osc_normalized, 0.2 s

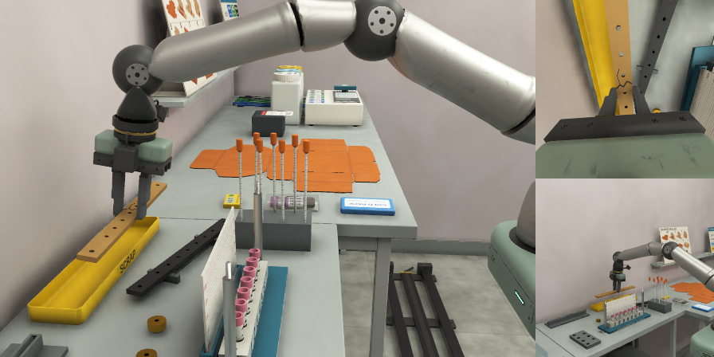R 753 83 130, 14 0 -99, -99 2 -14, 28. Camera 451 895 442, 9 -95 -30, -100 -9 0

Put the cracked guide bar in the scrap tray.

[0.195, -0.134, -0.137, -0.005, -0.066, -0.013, 0.61]
